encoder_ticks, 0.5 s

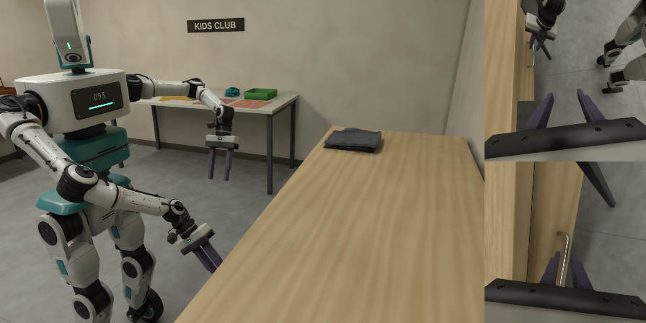R joints 58 7 -106 58 21 -48 0, 614 -41 700, 64 2 -77, -76 -3 -64, 27. L joints 70 70 -84 105 -80 62 -58, 436 260 890, 7 -42 -90, -100 -6 -5, 60. Torso joints 403. Base. Camera 1100 -795 1436, -43 82 -36, 89 45 -3
2713,2125,845,2711,2290,1506,2049,27,2840,2841,1089,3240,1136,2752,1384,60,403,0,0,2048

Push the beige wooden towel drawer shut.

2736,2179,852,2850,2280,1425,2070,27,2840,2841,1089,3241,1136,2752,1384,60,403,0,0,2048
